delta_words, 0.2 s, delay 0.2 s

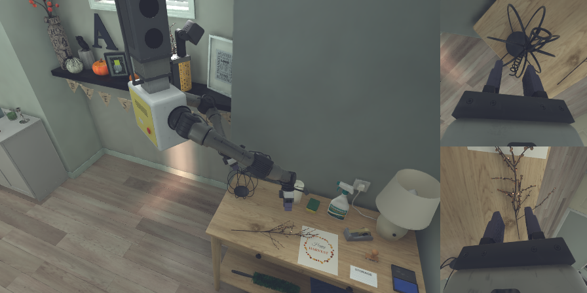R 374 1200 978, 3 90 -44, -9 -44 -90, 40. L 88 1146 1263, 36 93 11, 30 0 -95, 40. Base. Camera 1380, 0 62 79, 100 0 0

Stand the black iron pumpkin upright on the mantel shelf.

R down 8 L down 8 B500500500
